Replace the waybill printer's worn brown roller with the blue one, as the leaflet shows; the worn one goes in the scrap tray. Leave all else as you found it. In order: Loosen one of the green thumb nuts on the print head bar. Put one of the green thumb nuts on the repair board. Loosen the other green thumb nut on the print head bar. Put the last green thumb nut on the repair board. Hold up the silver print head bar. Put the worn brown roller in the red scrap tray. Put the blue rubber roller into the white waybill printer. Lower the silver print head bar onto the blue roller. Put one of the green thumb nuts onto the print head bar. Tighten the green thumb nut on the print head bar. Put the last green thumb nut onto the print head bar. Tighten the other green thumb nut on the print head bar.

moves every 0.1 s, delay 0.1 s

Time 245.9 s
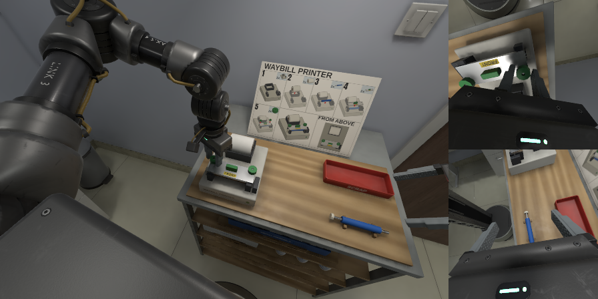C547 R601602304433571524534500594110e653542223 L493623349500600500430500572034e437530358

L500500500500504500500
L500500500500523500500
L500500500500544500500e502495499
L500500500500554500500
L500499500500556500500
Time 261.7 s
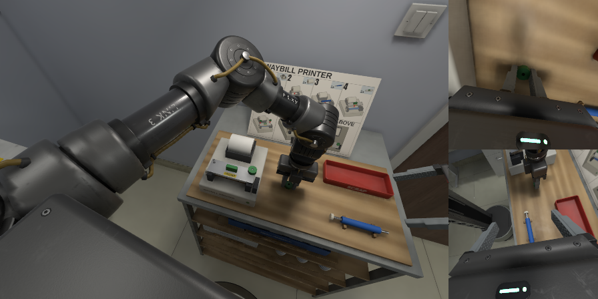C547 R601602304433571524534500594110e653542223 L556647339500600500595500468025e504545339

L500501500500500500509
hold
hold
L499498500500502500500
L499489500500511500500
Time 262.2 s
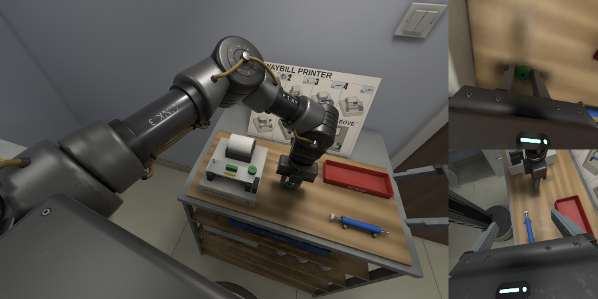C547 R601602304433571524534500594110e653542223 L556647339500600500595500468034e503544339

L500479500500522500500
L500467499500534500500e496474499
L500458499500543500500e494465497
L499453500500548500500e495458493
L498454500500549500500
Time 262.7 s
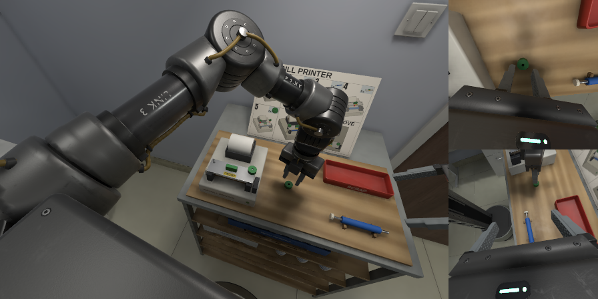C547 R601602304433571524534500594110e653542223 L556632339500600500563500422034e501528337

L494458500500549500500
L489465500500549501500
L483475500499549501500e485472497
L480484499499548501500e482481503
L475490500499549500500
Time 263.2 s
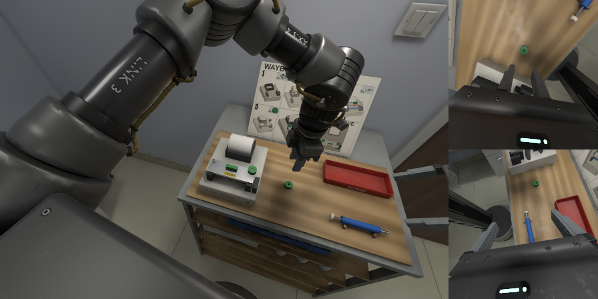C547 R601602304433571524534500594110e653542223 L552614339500600501486501401034e496513334

L472494500500548500500e477487507
L468498499500549500500e475490509
L466500499500550500500e472494513
L464502500499550501500e472495512
L464503499499548501500e471499513
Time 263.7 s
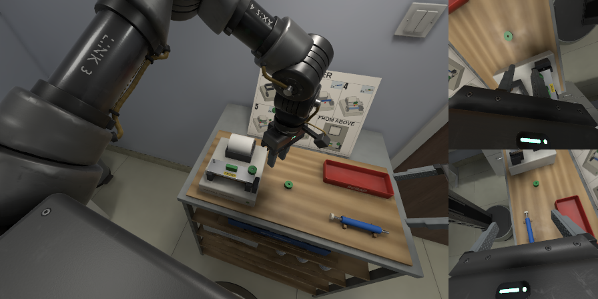C547 R601602304433571524534500594110e653542223 L536611339501600501413501450034e483506339

L469502499500542500500e474499511
L477501499500534500500e481497506
L487500500500519501500
hold
L500500500500501500500
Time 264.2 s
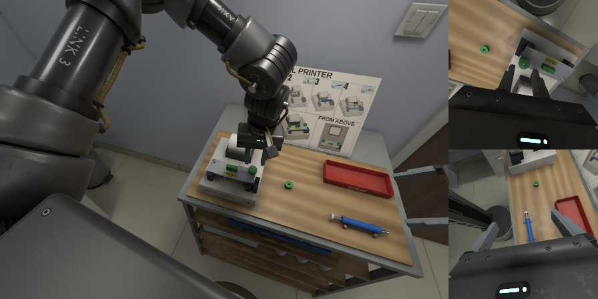C547 R601602304433571524534500594110e653542223 L523612339500600500401500515034e472505343

L500500500500500500500
L499501500
L500506500500500500500
L500513499500501500500
L500519499500502500500
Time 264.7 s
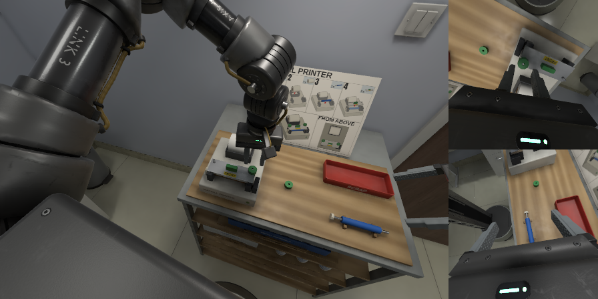C547 R601602304433571524534500594110e653542223 L522613339500600500401500516034e473505343

L500521500500502500500
L500519500
L499515500500501500500
L499508500
hold
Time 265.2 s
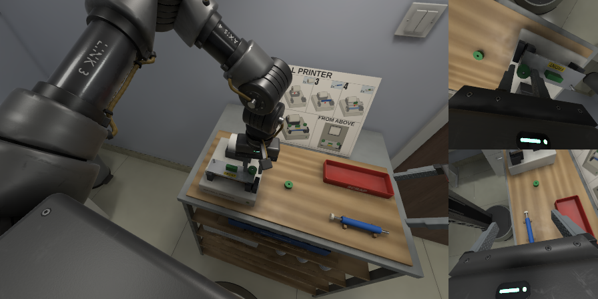C547 R601602304433571524534500594110e653542222 L522623338500600500402500519034e476513346

hold
L500500500500500500480
hold
hold
hold
hold
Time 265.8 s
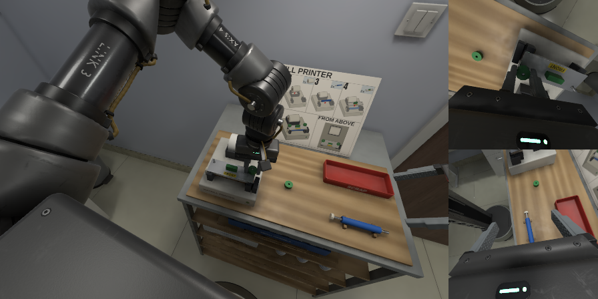C547 R601602304433571524534500594110e653542223 L522624339500600500402500519026e476513346

hold
L500499500500496500500
L500499500500477500500
L500499500500456500500e492513509
L500499500500445500500
L500499500500444500500
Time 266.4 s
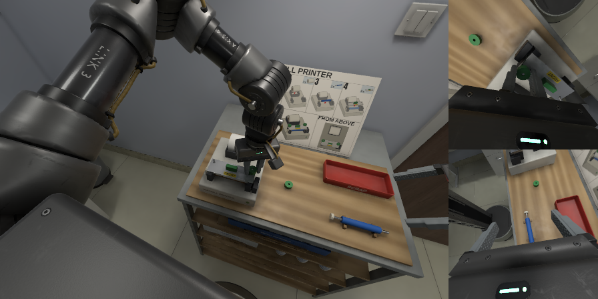C547 R601602304433571524534500594110e653542222 L522624338500600500406500466026e473517349

L500499500500443500500
L500499500500443500500
L500499500500444500500
L500499500500443500500
L500499500500443500500e497506503
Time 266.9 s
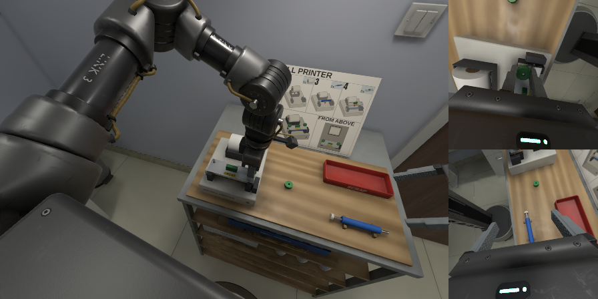C547 R601602304433571524534500594110e653542223 L522624338500600500472500404026e471522351

L500499500501444500500
L500499500501444500500
L500499500500443500500
L500499500500444500500e499506502
L500499500500444500500e500501500
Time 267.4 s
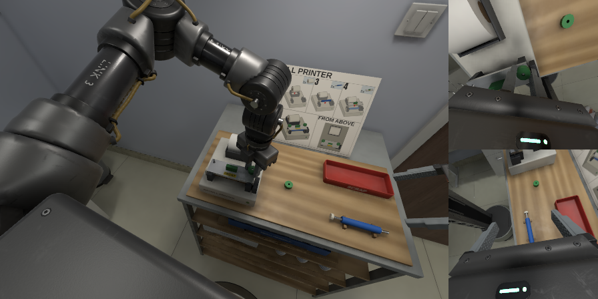C547 R601602304433571524534500594110e653542223 L522624338500600500570500428026e470527353

L500499500500444500500
L500499500500443500500e499504501
L500499500500443500500
L500499500500443500500
L500499500500444500500
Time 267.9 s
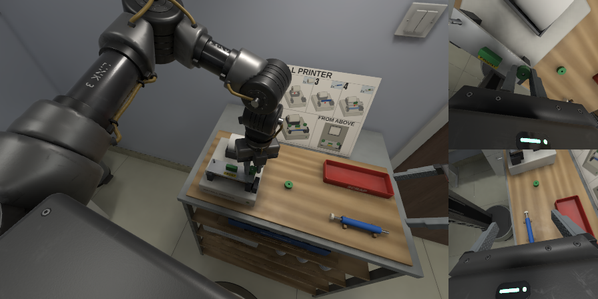C547 R601602304433571524534500594110e653542223 L522624338500600500597500524026e469529354

L500499500500443500500e501501500
L500499500500443500500
L500499500500444500500e502496498
L500499500500443500500e501493498
L500499500500443500500
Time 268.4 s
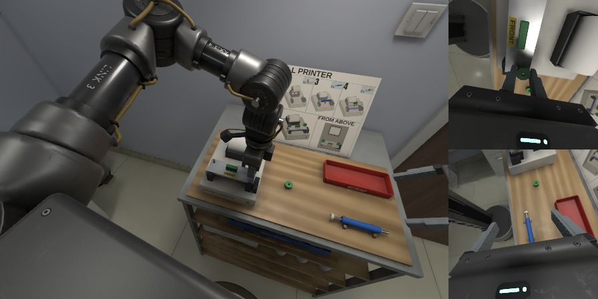C547 R601602304433571524534500594110e653542223 L522623338500600500528500596026e469530355

L500499500500443500500
L500499500500448500500e500505501
L500499500500467500500
L500499500500487500500
hold
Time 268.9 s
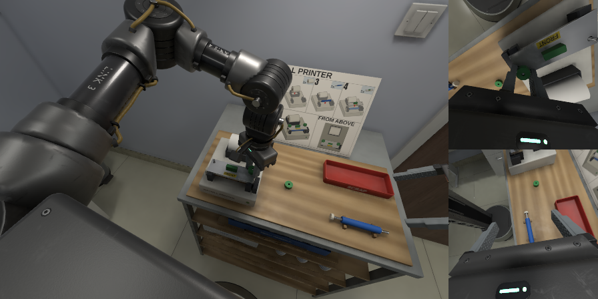C547 R601602304433571524534500594110e653542223 L522624339500600500449500586026e469532355

hold
L500500500500501500510
L500500500500501500508
hold
hold
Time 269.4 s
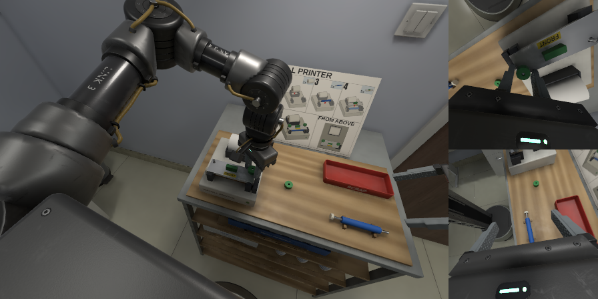C547 R601602304433571524534500594110e653542223 L522624339500600500449500586034e468532355

L499500500500503500500
L499499500500523500500
L500499500500544500500
L500500499500554500500e503491497
L500500499500556500500
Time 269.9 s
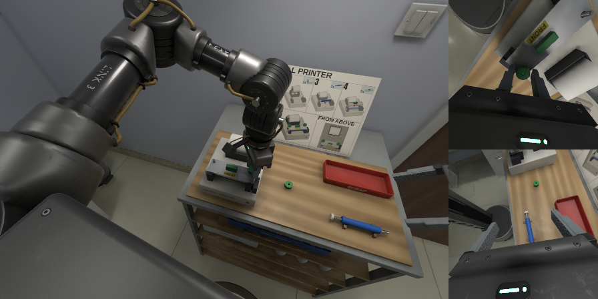C547 R601602304433571524534500594110e653542223 L522624339500600500499500600034e469530355

L500500500500557500500
L500500500500557500500
L500500500500557500500e503490496
L499500500500557500500
L499499500500557500500
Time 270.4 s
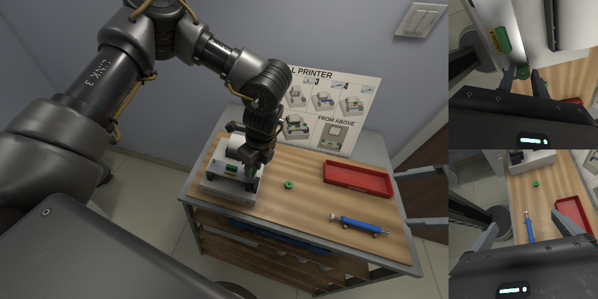C547 R601602304433571524534500594110e653542222 L522623338500600500581500559034e470526353

L500499500500557500500
L500500500500557500500e504490496
L500500500500556500500
L500500500500557500500
L500500500500556500500e503491496
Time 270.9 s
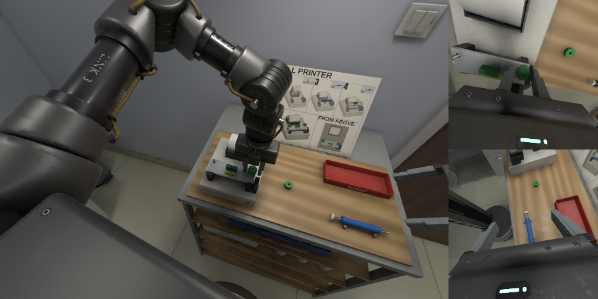C547 R601602304433571524534500594110e653542223 L522624339500600500592500460034e471522351

L500499500500557500500
L500499500500557500500
L499500500500557500500e503491495
L500500500500556500500
L500500500500556500500
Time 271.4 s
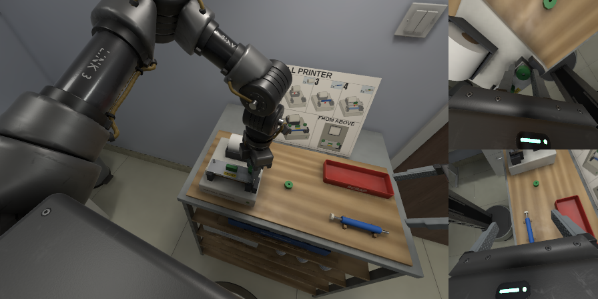C547 R601602304433571524534500594110e653542223 L522623339500600501510501401034e473517349

L500500500499556500500e499501501
L500499500499557500500
L500500500500558500500
L500500500500557500500e499501501
L500500500500552500500
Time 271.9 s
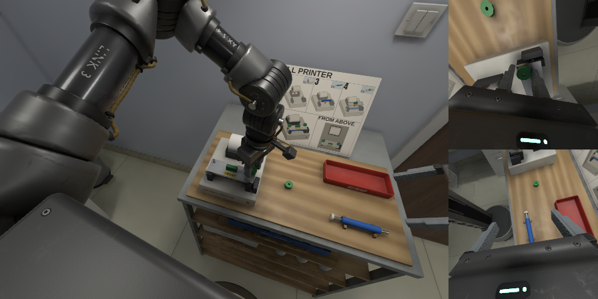C547 R601602304433571524534500594110e653542222 L522623338500600500419500442034e474515348

L499500500500533500500
hold
hold
L500500500500500500480
hold
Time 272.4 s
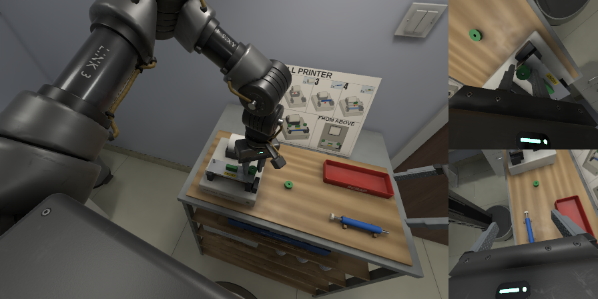C547 R601602304433571524534500594110e653542223 L522623339500600500403500478030e474516348

L500500500
hold
L500500500500496500500
L500500500500477500500
L500500500500455500500
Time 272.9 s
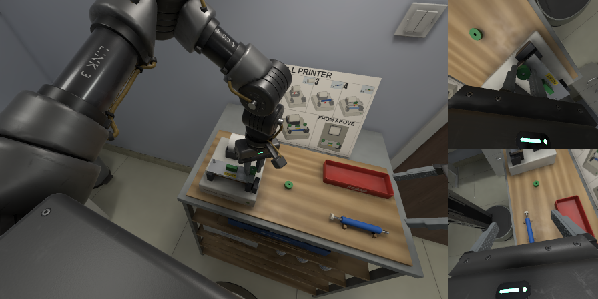C547 R601602304433571524534500594110e653542223 L522623339500600500406500465026e474516349

L500500500500445500500
L500500500500444500500
L500500500500443500500
L500500500500443500500e497506503
L500500500500444500500
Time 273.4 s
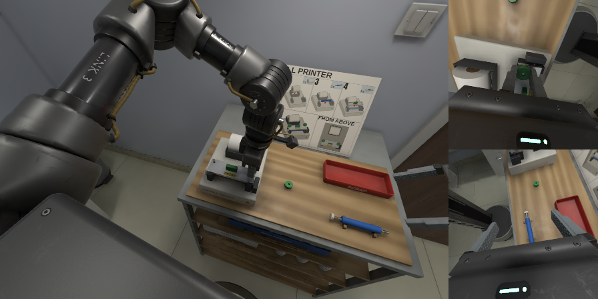C547 R601602304433571524534500594110e653542223 L522623339500600500472500404026e472521351

L500500500500443500500
L500500500500444500500
L500500500501444500500
L500500500501444500500e500506502
L500500500501443500500
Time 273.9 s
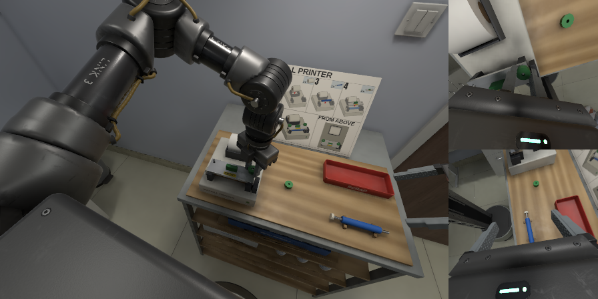C547 R601602304433571524534500594110e653542222 L522623338500600500569500428026e470525353

L500500500501443500500
L500500500500443500500
L500500500500443500500e498505502
L500500500500443500500
L500500500500444500500e500504501
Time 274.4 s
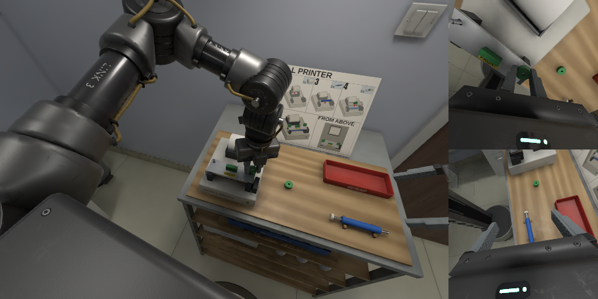C547 R601602304433571524534500594110e653542223 L522623338500600500597500524026e469529354

L500500500500443500500e501497499
L500500500500443500500
L500500500500443500500e499504501
L500500500500444500500e501498499
L500500500500443500500e502495498
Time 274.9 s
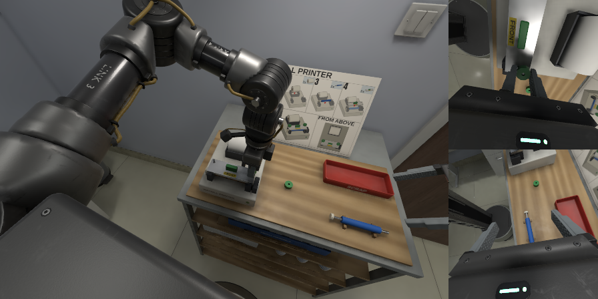C547 R601602304433571524534500594110e653542223 L522623338500600500528500596026e469530355

L500500500500443500500
L500500500500448500500
L500500500500467500500
L500500500500487500500
hold
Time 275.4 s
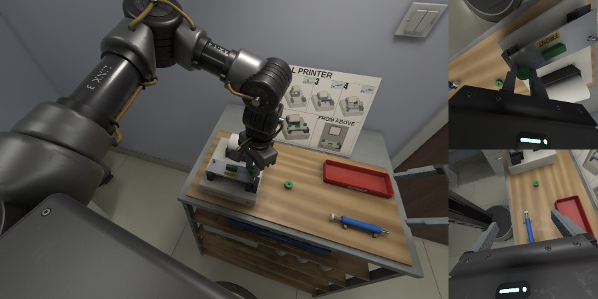C547 R601602304433571524534500594110e653542222 L522623338500600500449500586026e468531355

hold
L500500500500500500510
L500500500500500500508
hold
hold
L500500500500504500500
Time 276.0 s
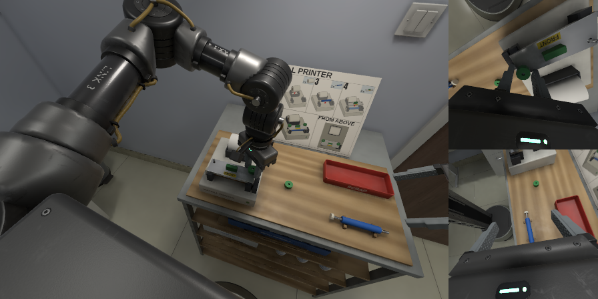C547 R601602304433571524534500594110e653542223 L522623339500600500448500585036e468531355

L500500500500524500500e502493498
L500499500500545500500
L500499500500554500500
L499500500500557500500
L499500500500557500500e503490496
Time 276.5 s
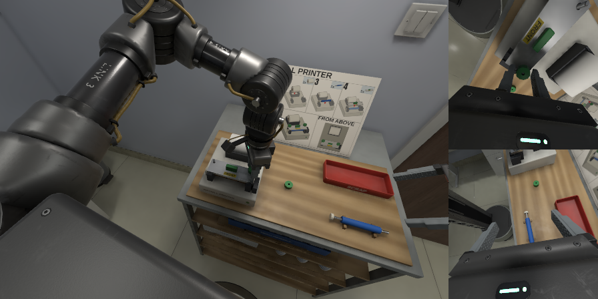C547 R601602304433571524534500594110e653542223 L522623339500600500510500600034e469528354

L500500500500557500500
L500500499500556500500
L500500500500556500500e502491497
L499500500500557500500
L500499500500557500500
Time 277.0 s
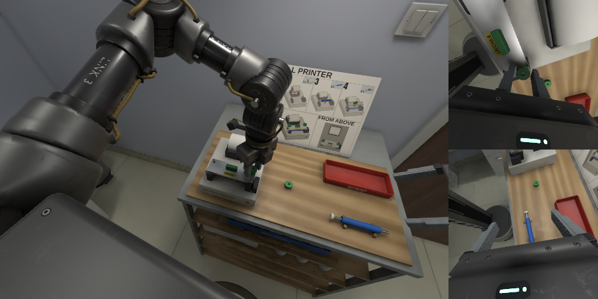C547 R601602304433571524534500594110e653542223 L522623339500600500591500541034e471523352

L500499500500557500500e504491496
L500500500500557500500
L500500499500556500500
L499500500500556500500e503491495
L500500500500556500500
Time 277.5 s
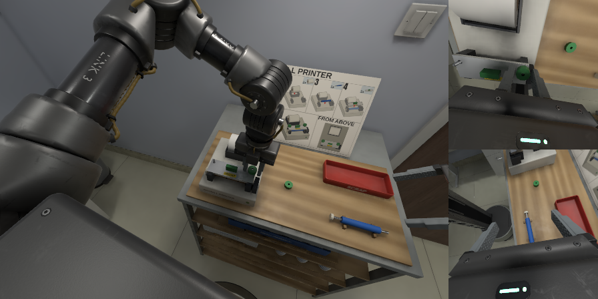C547 R601603304433571524534500594110e653542223 L522624339500600500587500450034e472520351

L500500500500556500500
L500499500500557500500e504490495
L500500500499557500500e501495498
L500500500500557500500e499501501
L500500500500557500500
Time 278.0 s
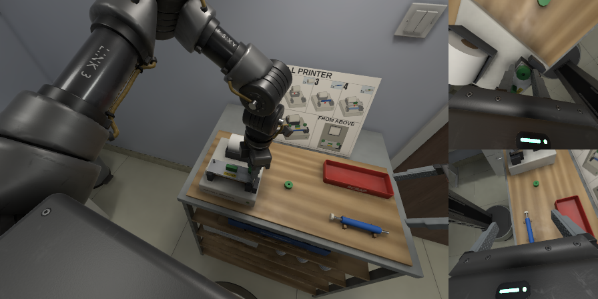C547 R601602304433571524534500594110e653542223 L522623339500600500501500400034e474516348

L499499501500557500500
L500500500500557500500e499501501
L500500499500557500500
L500500500499553500500
L500499501500533500500
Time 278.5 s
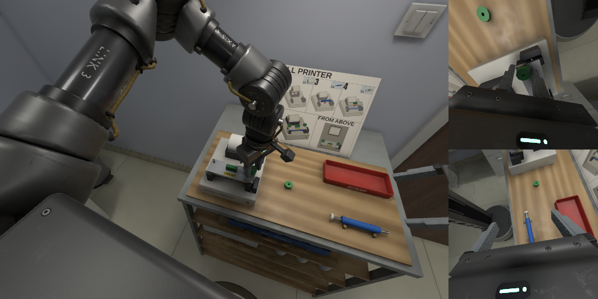C547 R601602304433571524534500594110e653542223 L522623339500600500409500459034e474515348

hold
hold
L499500499500500500480
hold
L500500500
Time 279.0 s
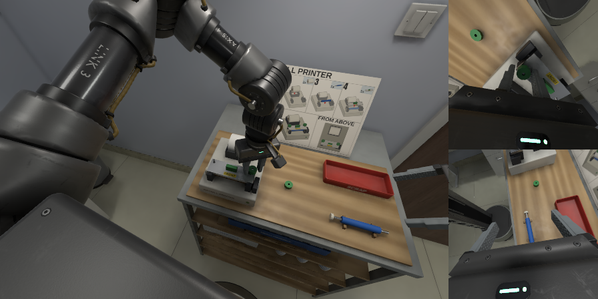C547 R601602304433571524534500594110e653542223 L522623339500600501403500478034e474515348

hold
hold
hold
L500500500500496500500
L500500500500477500500
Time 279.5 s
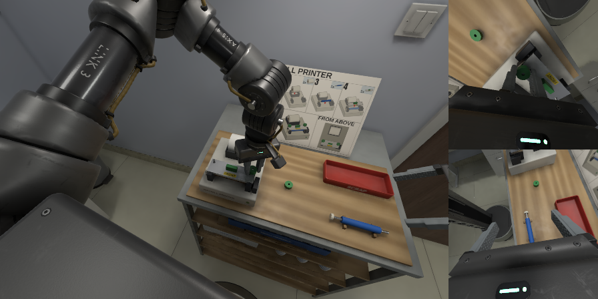C547 R601602304433571524534500594110e653542223 L522623339500600501403500477026e474515348

L500500500500456500500
L500500500500445500500
L500500500500444500500e497507504
L500500500500443500500
L500500500500443500500
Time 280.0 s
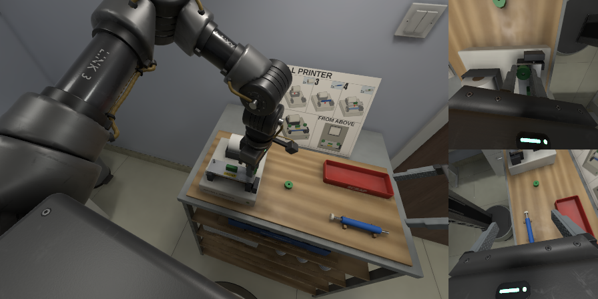C547 R601602304433571524534500594110e653542223 L522623339500600500452500412026e473518350

L500500500500443500500
L500500500500444500500e497507503
L500500500500443500500
L500500500500443500500
L500500500500443500500e496507504
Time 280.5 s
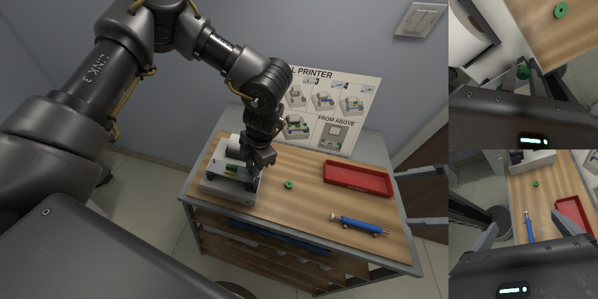C547 R601602304433571524534500594110e653542223 L522623339500600500552500415026e471522352

L500500500500443500500
L500500500501444500500
L500500500501443500500
L500500500500443500500e499506502
L500500500500444500500
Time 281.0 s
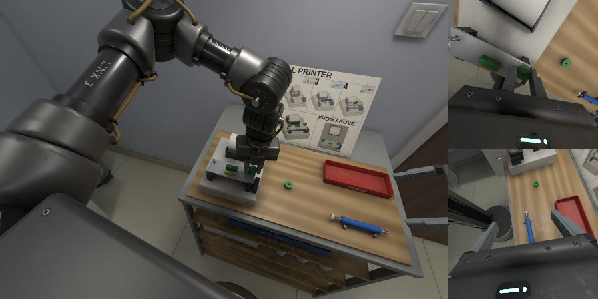C547 R601602304433571524534500594110e653542223 L522623338500600500599500514026e469528354

L500500500500443500500
L500500500500443500500
L500500500500444500500e502496498
L500500500500444500500
L500500500501444500500e501501500
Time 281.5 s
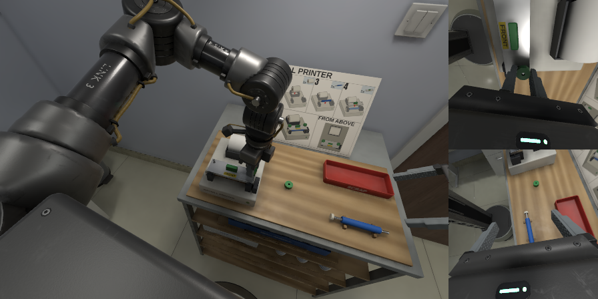C547 R601602304433571524534500594110e653542223 L522623339500600500538500593026e469529355

L500500500500444500500e501502500
L500500500500442500500e502495498
L500500500500447500500
L500500500500467500500
L500500500500487500500
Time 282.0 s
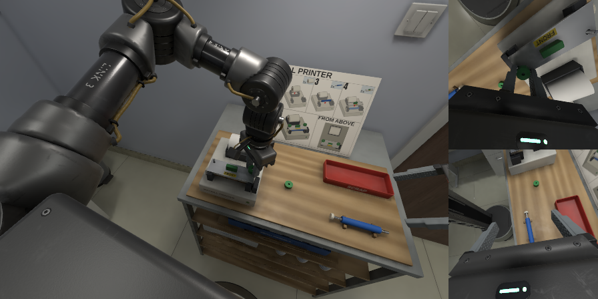C547 R601602304433571524534500594110e653542223 L522623339500600500453500588026e469529355

hold
hold
L500500500500501500510
L500500500500501500508
hold
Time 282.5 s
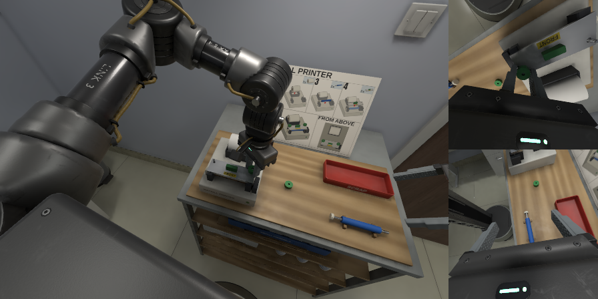C547 R601602304433571524534500594110e653542223 L522623339500600500449500586033e469530355

hold
L500500500500503500500
L500500500500523500500e502494498
L500500500500544500500
L500500500500555500500
